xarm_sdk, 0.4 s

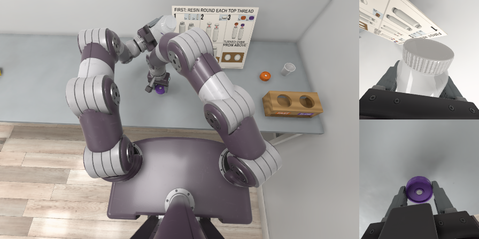R 456 119 65, 6 4 -100, -21 -98 -6, 55. L 652 89 259, 59 -80 14, 53 51 68, 70. Base. Head 2 68. Camera 1 4 769, 37 1 -93, 3 -100 0
right.set_servo_cartesian([456.5, 119.0, 65.2, -176.8, -3.0, -12.1])
right.set_gripper_position(496)
left.set_servo_cartesian([651.6, 88.8, 259.5, 78.2, 46.4, 27.8])
left.set_gripper_position(635)
base.move(0.0, 0.0, 0.0)
head.move(2.0, 67.9)

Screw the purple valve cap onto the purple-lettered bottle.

right.set_servo_cartesian([469.0, 104.3, 149.7, -179.3, -15.1, 38.4])
right.set_gripper_position(407)
left.set_servo_cartesian([651.5, 88.6, 259.7, 78.3, 46.4, 28.0])
left.set_gripper_position(551)
base.move(0.1, -0.2, 0.0)
